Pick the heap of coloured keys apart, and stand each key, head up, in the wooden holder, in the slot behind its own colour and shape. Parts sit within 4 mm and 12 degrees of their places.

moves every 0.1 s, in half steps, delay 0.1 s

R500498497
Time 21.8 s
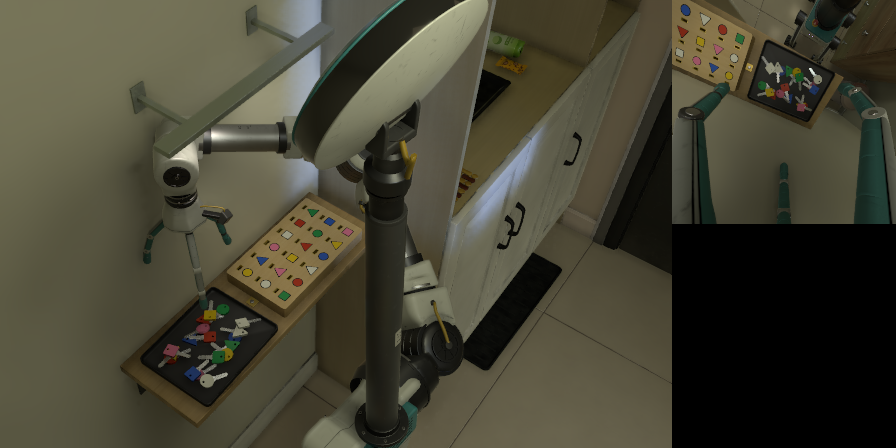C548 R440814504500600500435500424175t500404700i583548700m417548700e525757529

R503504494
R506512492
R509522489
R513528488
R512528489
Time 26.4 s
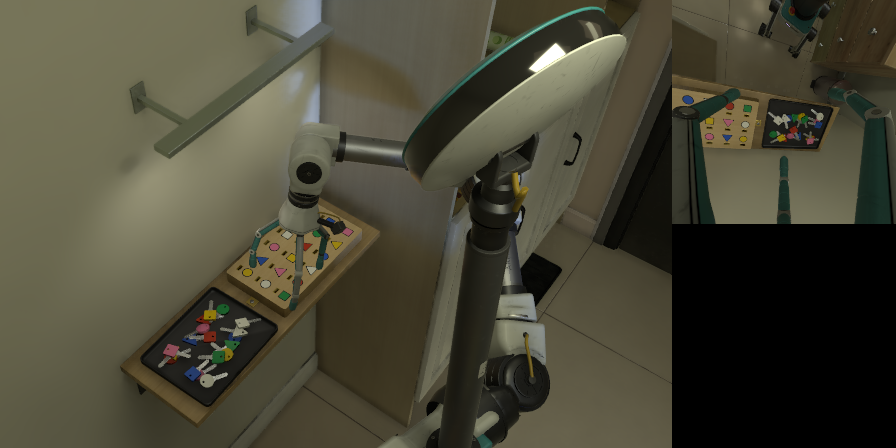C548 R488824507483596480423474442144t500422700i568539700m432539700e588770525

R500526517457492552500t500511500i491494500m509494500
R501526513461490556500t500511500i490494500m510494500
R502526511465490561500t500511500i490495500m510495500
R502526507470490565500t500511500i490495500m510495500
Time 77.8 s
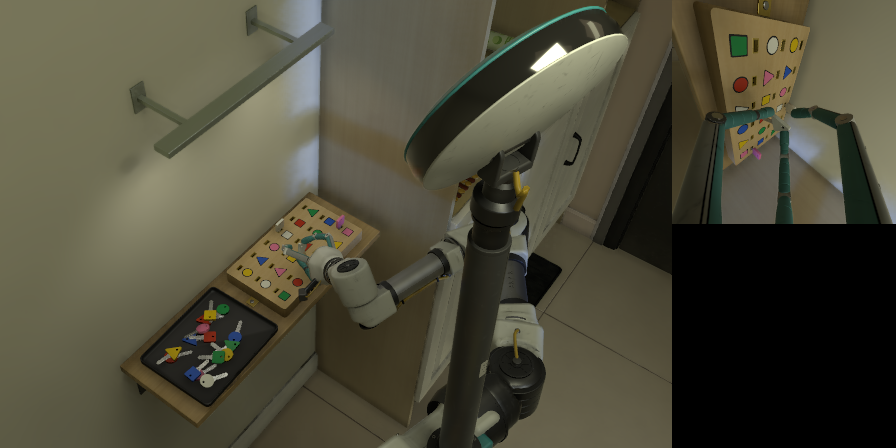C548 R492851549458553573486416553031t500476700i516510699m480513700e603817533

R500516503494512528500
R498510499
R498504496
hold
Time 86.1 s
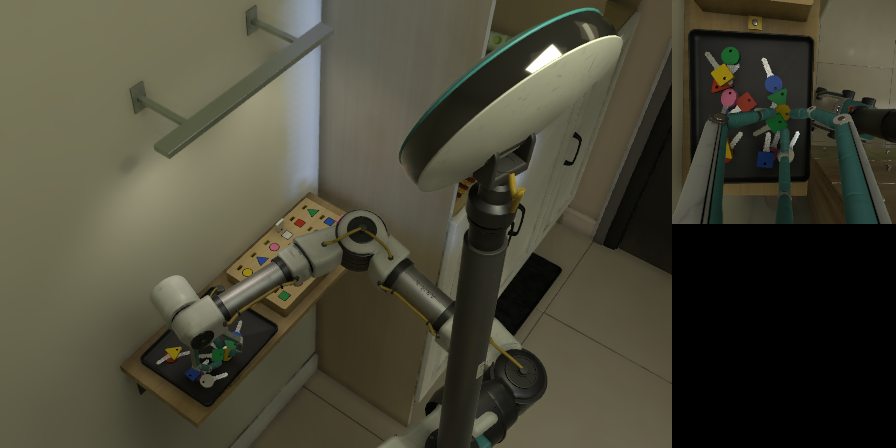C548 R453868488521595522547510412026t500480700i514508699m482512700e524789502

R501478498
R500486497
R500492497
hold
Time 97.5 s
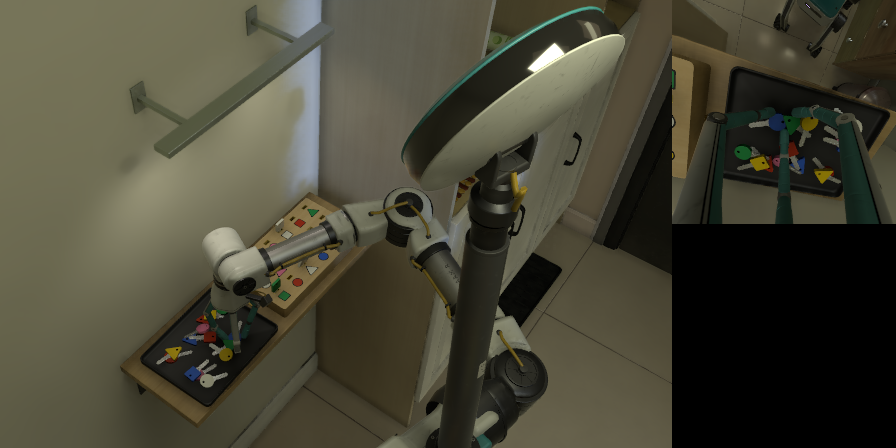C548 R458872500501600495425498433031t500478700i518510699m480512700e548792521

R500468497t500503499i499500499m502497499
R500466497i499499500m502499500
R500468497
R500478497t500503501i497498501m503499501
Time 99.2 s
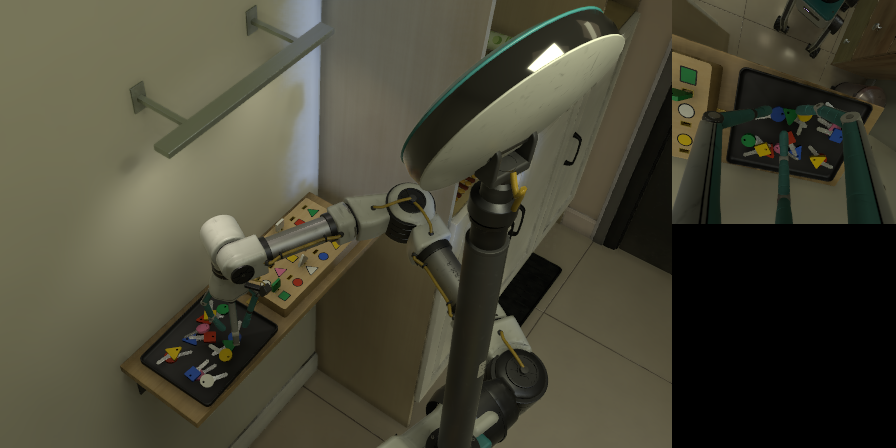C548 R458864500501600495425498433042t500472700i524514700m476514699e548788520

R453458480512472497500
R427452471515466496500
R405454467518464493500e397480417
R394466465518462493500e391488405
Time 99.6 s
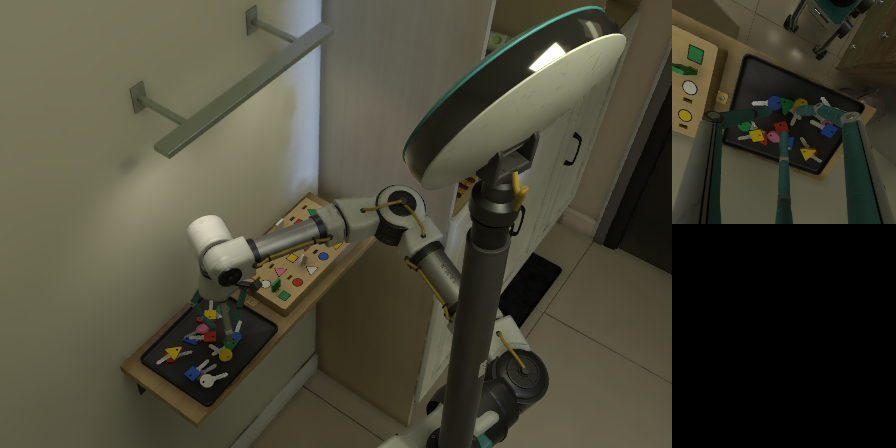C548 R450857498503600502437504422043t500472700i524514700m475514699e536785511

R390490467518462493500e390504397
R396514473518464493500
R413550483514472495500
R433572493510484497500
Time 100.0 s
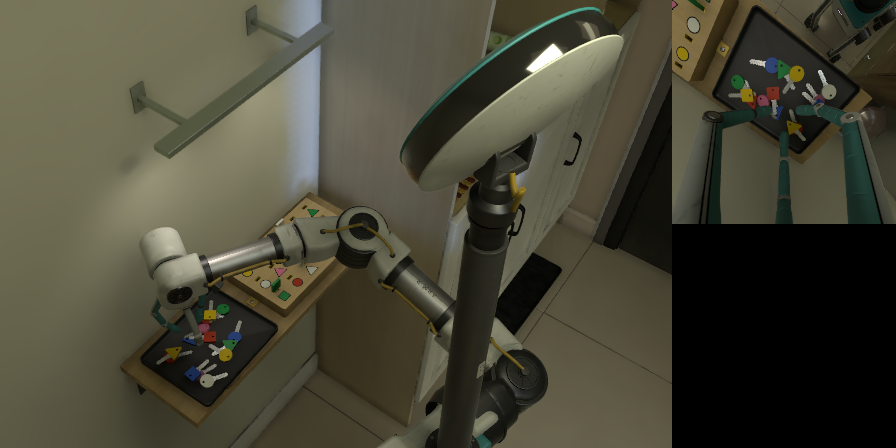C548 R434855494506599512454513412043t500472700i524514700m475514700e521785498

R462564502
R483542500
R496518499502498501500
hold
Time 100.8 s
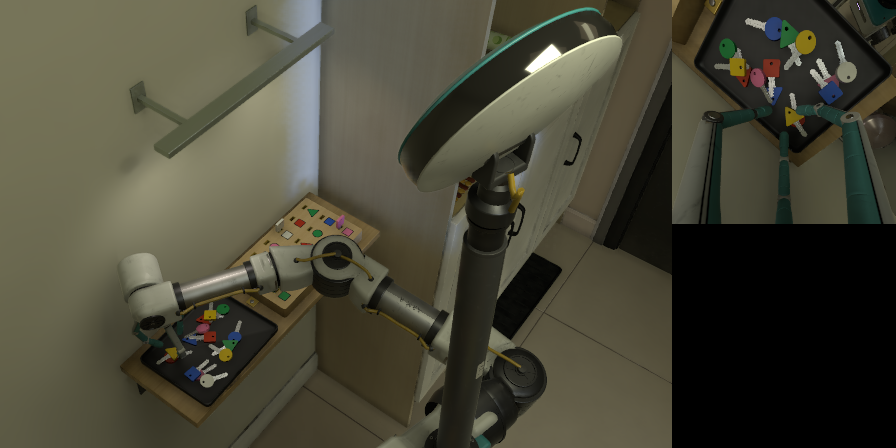C548 R425867494507598516461517410043t500472700i524514700m475514700e513794489

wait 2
R501506498500490500500
R503514500500482500500
R503520500
R503522500502490501500e502508507
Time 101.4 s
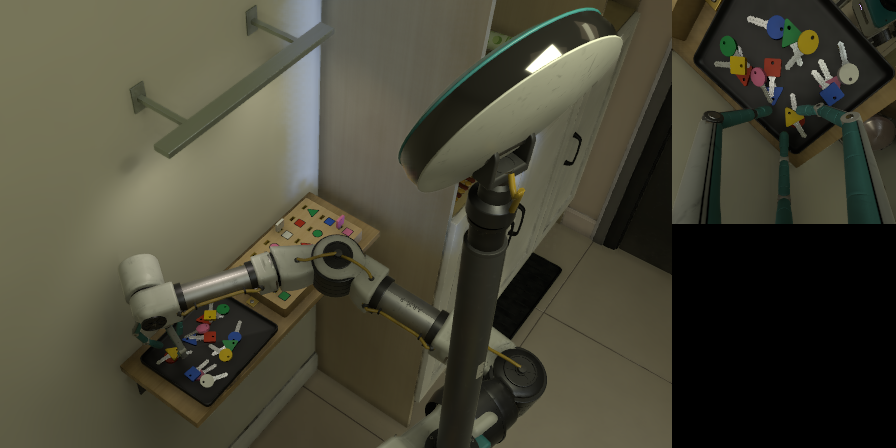C548 R425868494506599516465517408043t500472700i524514700m475514700e513794490

R501518498
R500512497t500504500i497498500m502498500
R501504496t500506500i492496500m507496500
Rt500506500i495497500m510494500
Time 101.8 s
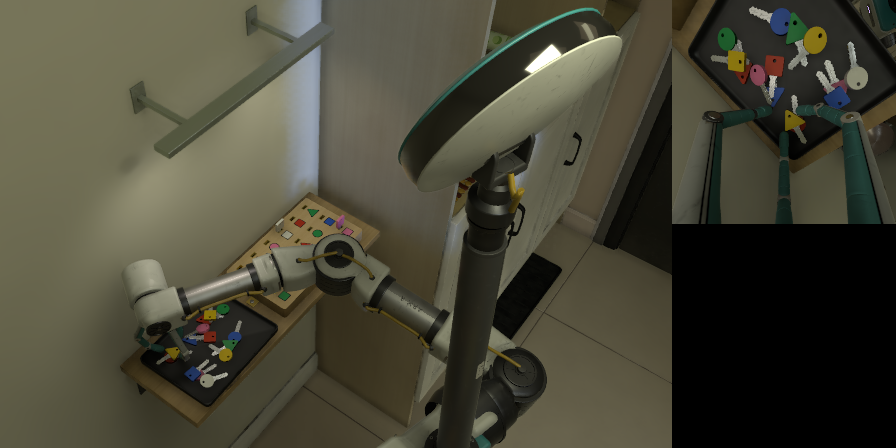C548 R425871494505598517469518407042t500473700i523513700m476514699e514795491

Rt500506500i495497500m504498500
Rt500501500i499499500
R500496497t500503499i496498499m502499499
R500492497t500503499i496498499m504498499
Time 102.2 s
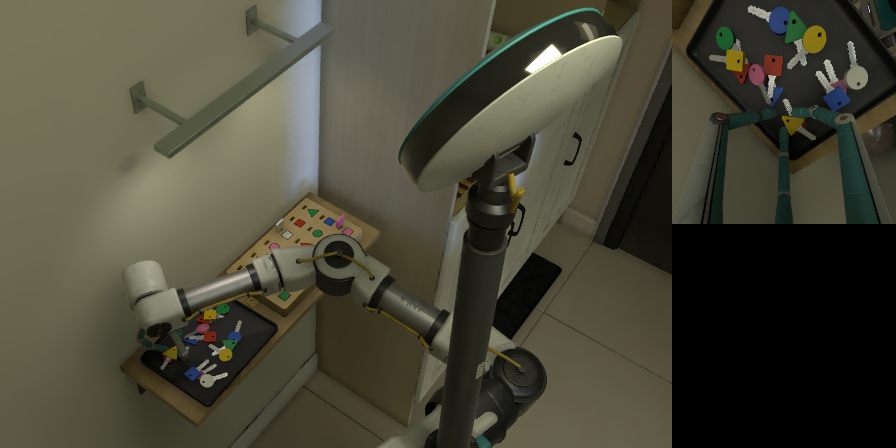C548 R425872494505598517469518407026t500481700i517510700m483510700e514795491

R501484496
R502476497t500501500
R502468497t500501500m501499500
R501466498t500500501i501501501m499500501
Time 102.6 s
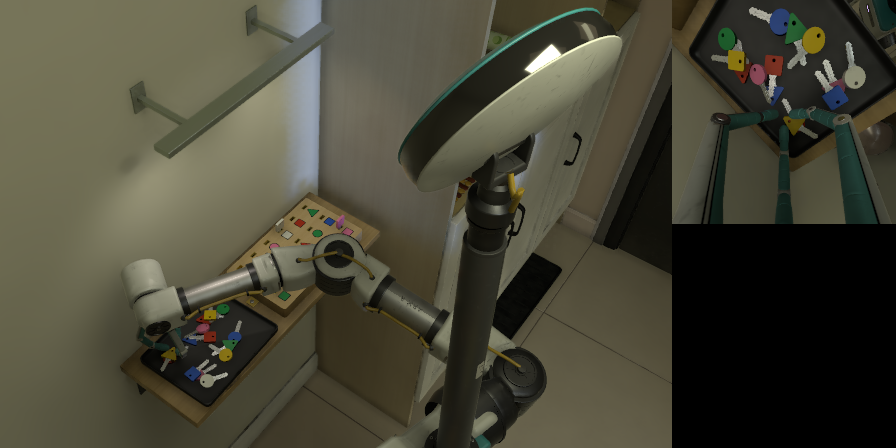C548 R425870494505598517469518407019t500483699i513508699m486508699e514794491

R501468498
R500476497t500499500
R501486498
R501492498
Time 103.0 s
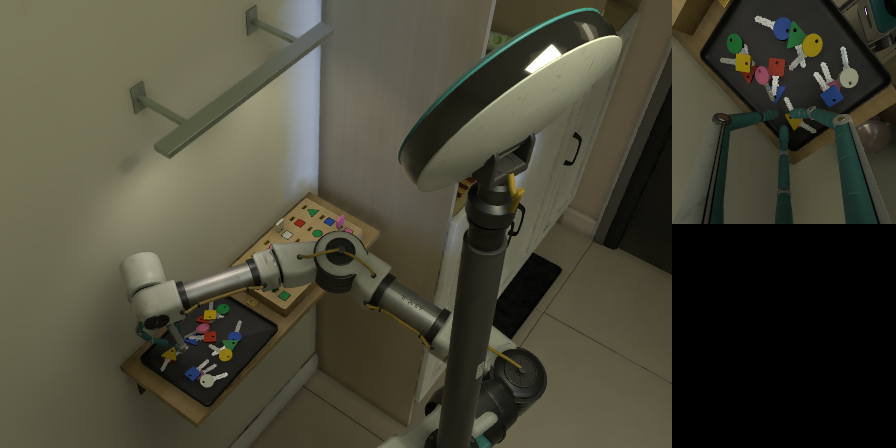C548 R425865494505598517469518407021t500483700i514509700m485508700e514792491

hold
hold
hold
R496492495497482498500t500497500i503501500m498502500
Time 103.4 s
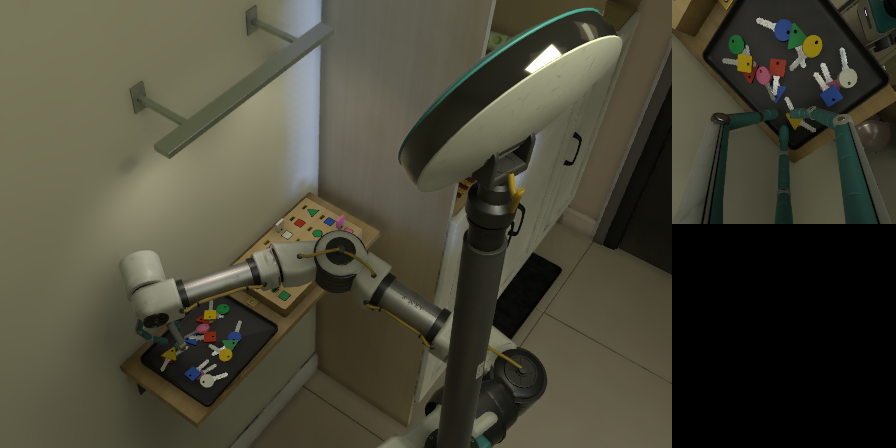C548 R425864494505598517469518407021t500483699i514509700m485508700e514792491

R493490490494464495500t500492500i508504500m493504500
R489504487492450494500t500489500i510505500m490506500e491506488
R489520485494446495500i507504500m493504500e489514492
R491522488496460495500
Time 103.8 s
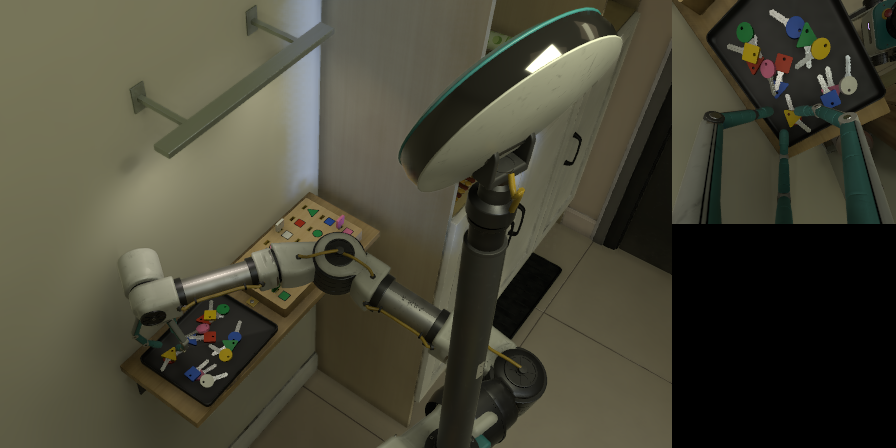C548 R424864493504599514489515402040t500473699i523513700m477513700e513792490

R496516492
hold
hold
hold
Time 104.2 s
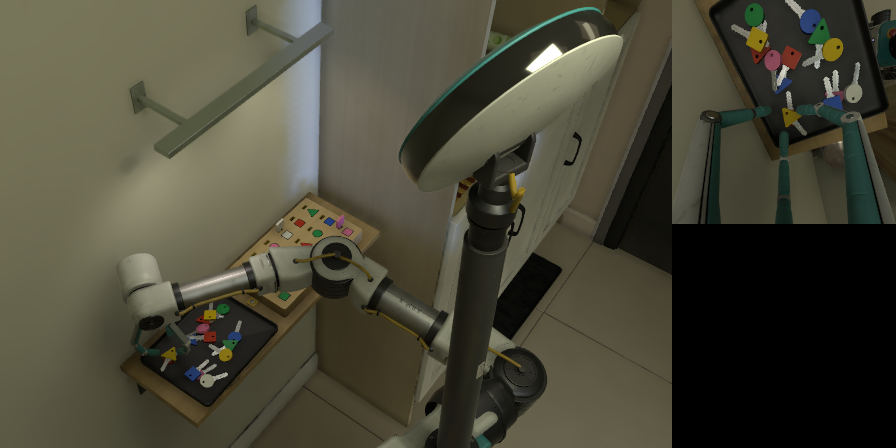C548 R423867492504599514502514401044t500471699i525514700m476514700e512794489

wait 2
R501506498498498503500
R503512500494498505500
R502520501
R502522501
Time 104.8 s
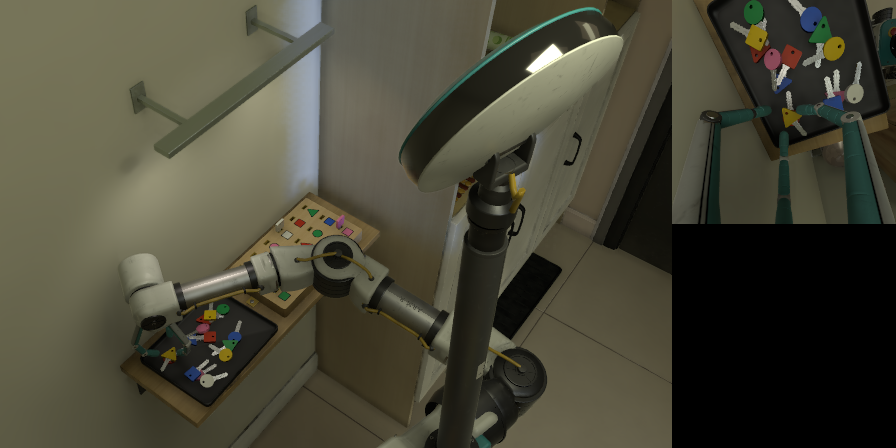C548 R423868492502599513503512401044t500471699i525514700m476514700e513795491

R500518497
R500510497t500502500i497499500m503498500
R501504496t500508500i492496500m508496500
Rt500503500i498499499m501499499
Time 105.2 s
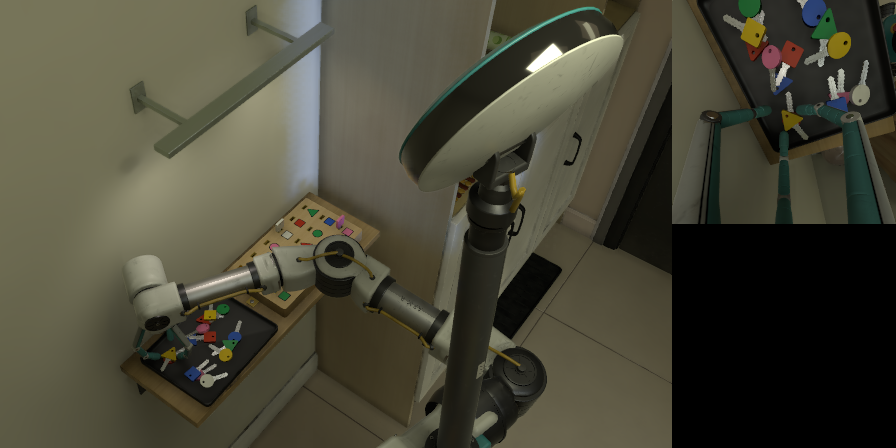C548 R423871492501599511503511401041t500472699i523513700m477513700e514797492

Rt500501500i497498499m502499499
hold
R502496497t500502500i496498500m504498500
R502490497
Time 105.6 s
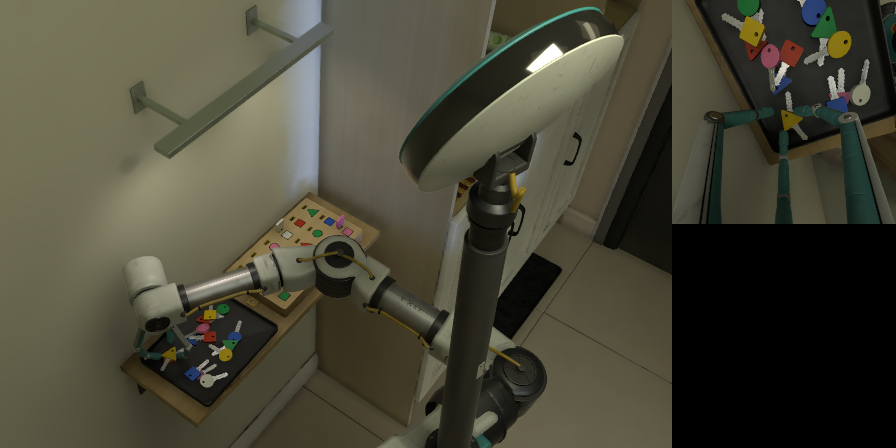C548 R423872492501599511503511401036t500475699i521511699m478512699e514797492

R502482497i497499499
R500476497m504499499
R500470497
R500466497
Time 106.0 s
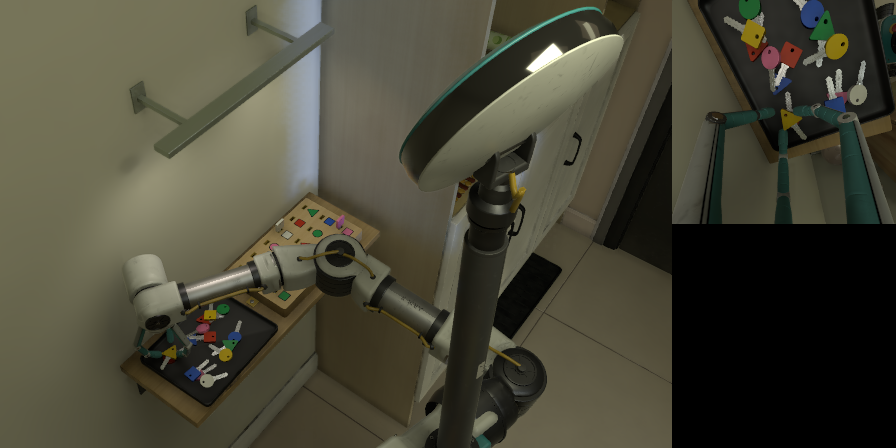C548 R423869492501599511503511401034t500477699i521511699m479511700e514795492

R501468498
R501476498
R501486498
R501492496
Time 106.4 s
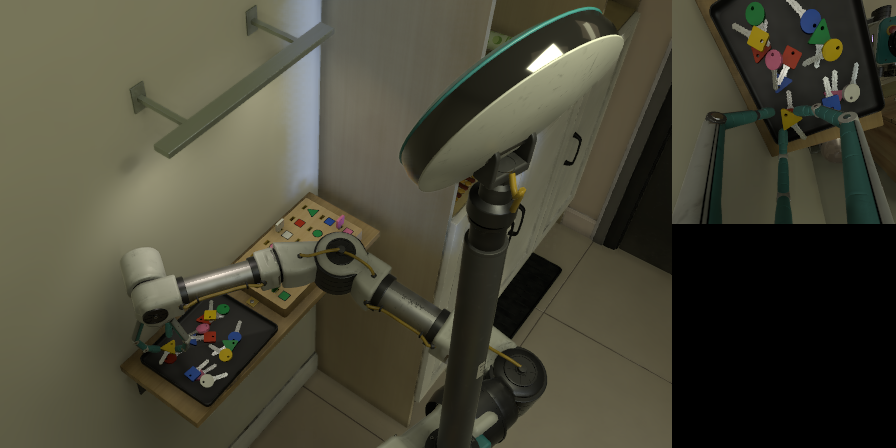C548 R423865492501599511503511401034t500477699i521511699m479510699e514794491

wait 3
R501498498
hold
hold
R507494500500516503500
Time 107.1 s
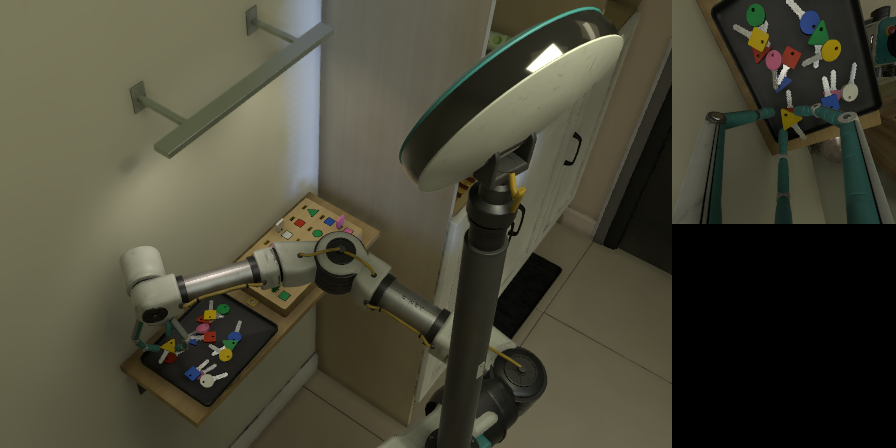C548 R423864492502599511503511401034t500477699i521511699m479510699e514793491

R515490503499536504500e512492514
R530480510497572508500e526482529
R548474515495602511500e543472546
R569466524493624512500e566464566
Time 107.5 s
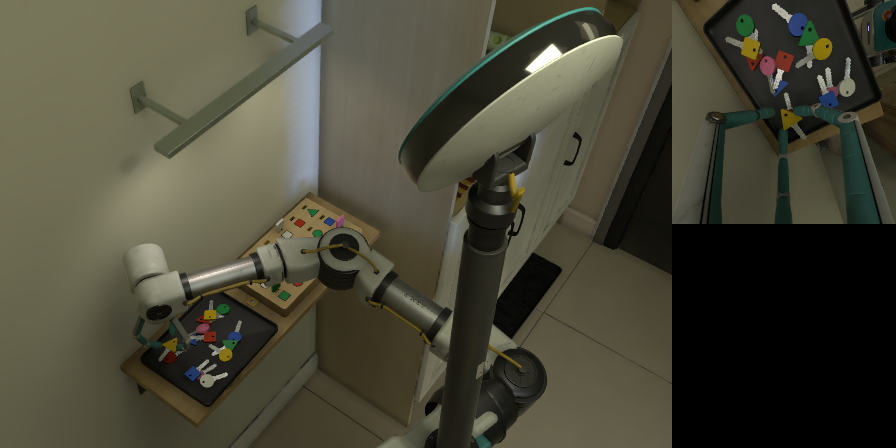C548 R425863492501599510484510402034t500477699i521511699m479510699e516792494

R588464529492634511500
R602460537493638510500e593458576
R612462540492640507500e603458573
R618464542492640504500e612456567
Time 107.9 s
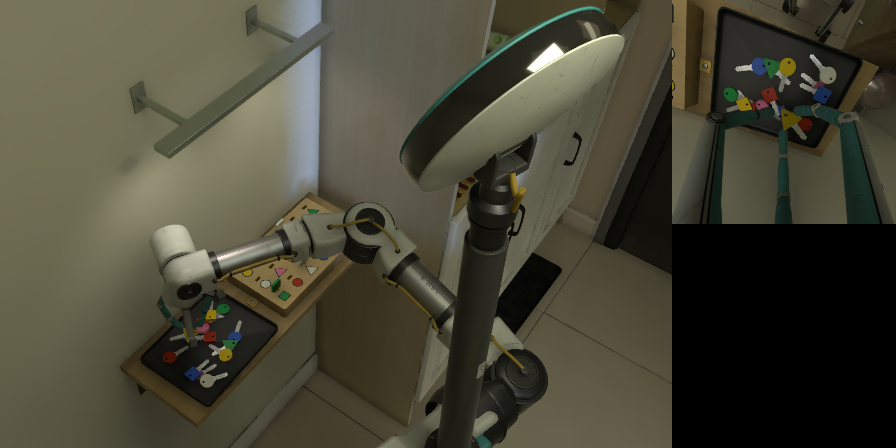C548 R440857498500600505415503447034t500477699i521511699m479510699e534783509

R622468543490640503500e615462562
R622472543492638501500e619466555
R621480544490638500500e617468546
R614490544491640498500e614470537
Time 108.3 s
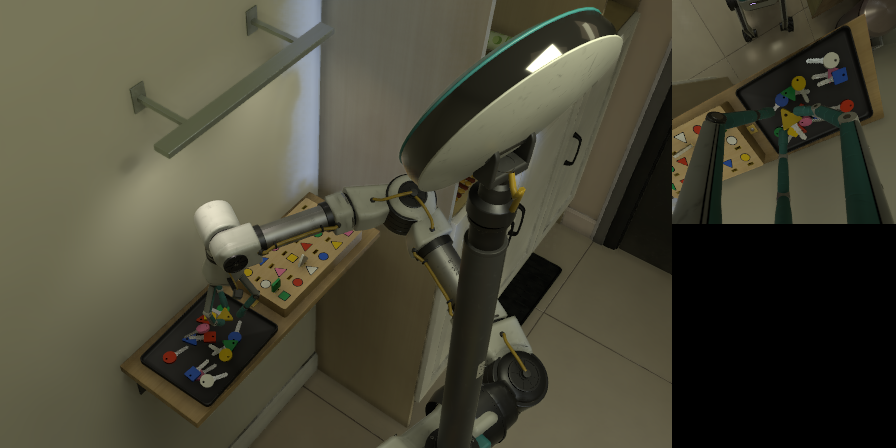C548 R458852505500600501401499515034t500477699i521511699m479510699e550777517

R605500542491640496500e606476528
R593514539492640494500e591484522
R580528536492632494500e579494518
R561556532494598495500e556512519
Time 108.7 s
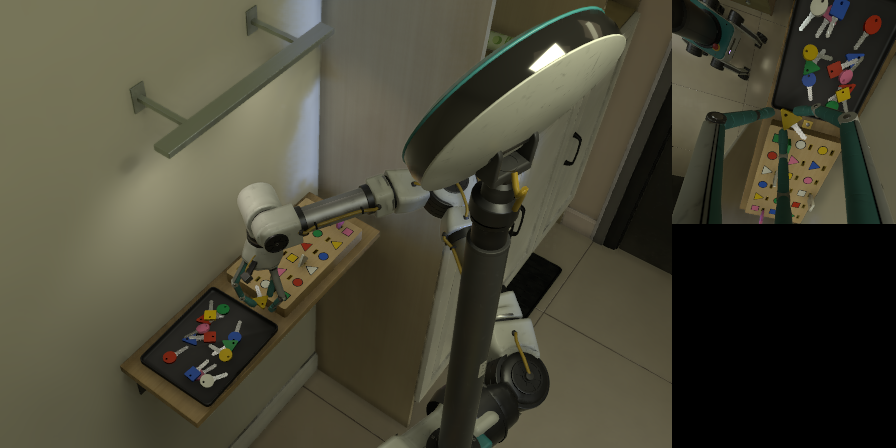C548 R478852513499600495452504587034t500477699i521511699m479510699e572772523

R543578526495558496500
R523572517498526496500
R510548507
R503522500
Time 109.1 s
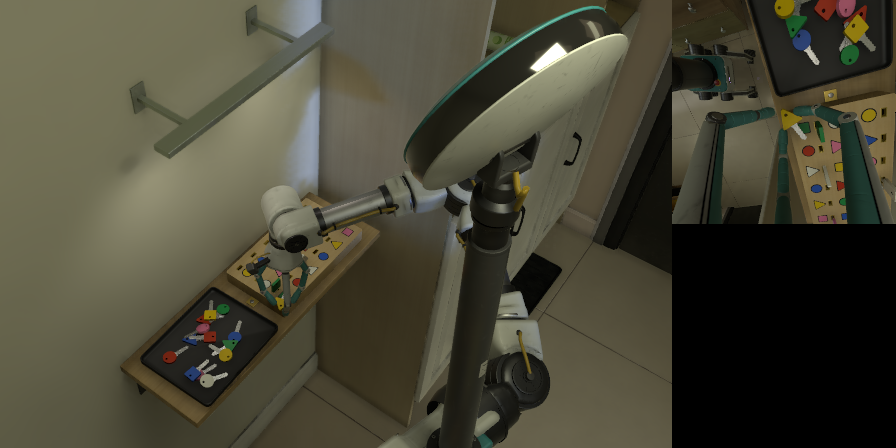C548 R485863517499600493484507598034t500477699i521511699m479510699e576776526

R500508497502500501500
hold
hold
R500500497t500499500i498500500m502501500
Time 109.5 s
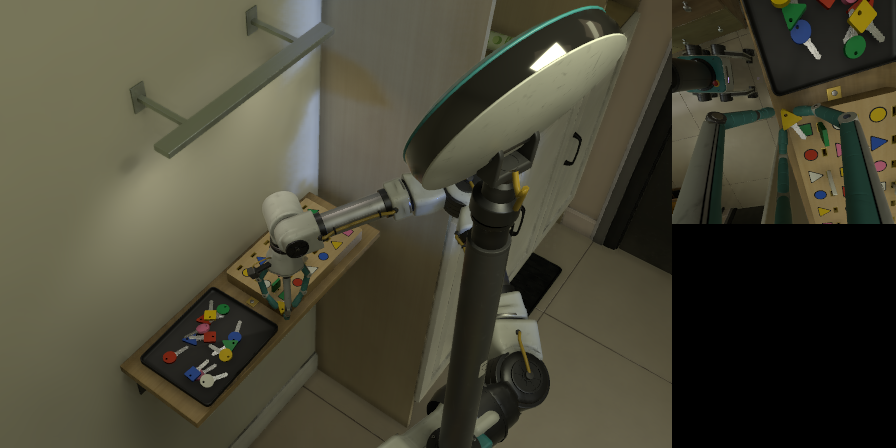C548 R486866518500600493485507599033t500477699i521511699m479510699e576777526

R499500494503500500500t500497500i501502500m499502500
R500502490518500503500t500496500i502503500m498503500
R502502484536500504500i502503500m498503500
R503504480552500506500m498502500
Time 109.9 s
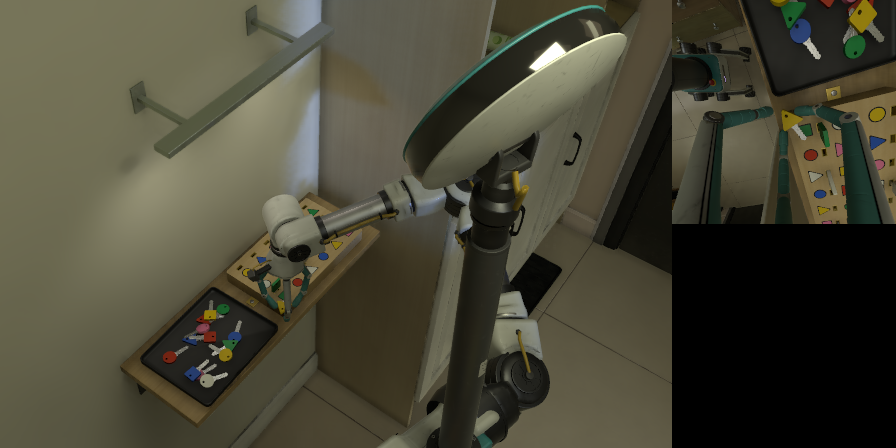C548 R486867518499600498485501599039t500474699i522513699m478513699e576776526

R502504477560500507500e475452474
R501506478557500507500e466456472
R500504483550500507500
R501502488532500504500
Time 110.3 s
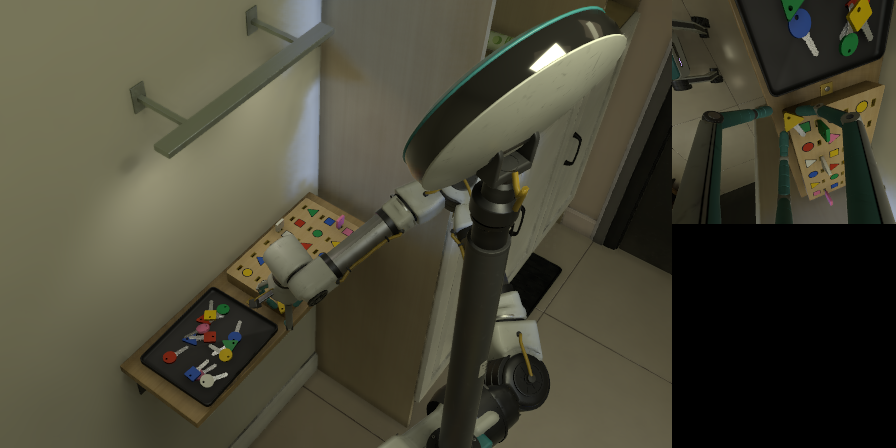C548 R486867517495595531486469594042t500473699i523514699m476514700e572769522

hold
hold
hold
hold
hold
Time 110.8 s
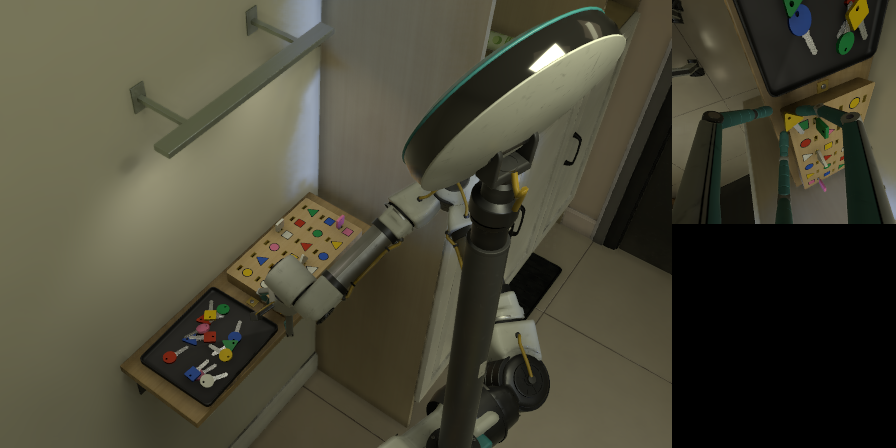C548 R486868517494591540487459590042t500473699i523514699m476514700e568766520

R500498497500502500500
R498498499500504500500
hold
Rt500502500i498499500m502498500
R500498497502502501500t500505500i493496500m507496500
